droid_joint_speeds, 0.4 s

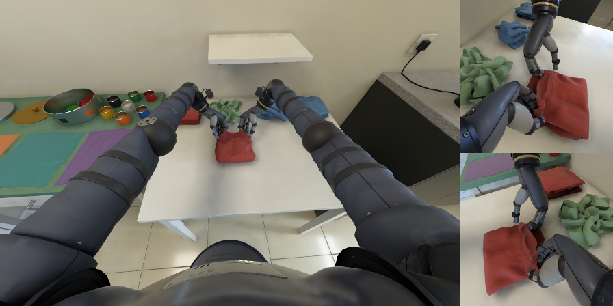R joints 70 10 -52 26 86 -91 -27, 614 -116 47, -64 11 -77, 55 76 -35, 23, tips 15 28 124, 21 66 125, 4 66 125, -12 67 122, -28 68 109. L joints 78 -9 -85 2 117 -84 -31, 613 5 47, -64 -11 -76, -55 76 35, 23, tips 15 -28 124, 21 -66 125, 4 -66 125, -13 -66 122, -28 -68 109. Torso joints 639. Base. Camera 124 -5 562, 60 -4 -80, -7 -100 0

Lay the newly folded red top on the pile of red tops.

[0.16, -0.14, 0.00, -0.41, -0.02, -0.01, -0.22, 0.68, 0.000, -0.008, 0.000, 0.000, 0.008, 0.000, 0.000, 0.010, 0.000, 0.000, 0.011, 0.000, -0.001, 0.010, 0.001, 0.00, 0.00, 0.00, 0.00, 0.00, 0.00, 0.00, 0.68, 0.000, 0.010, 0.000, 0.000, -0.010, 0.000, 0.000, -0.010, 0.000, 0.000, -0.010, 0.000, -0.001, -0.011, -0.001, 0.000, 0.000, 0.000, 0.000]
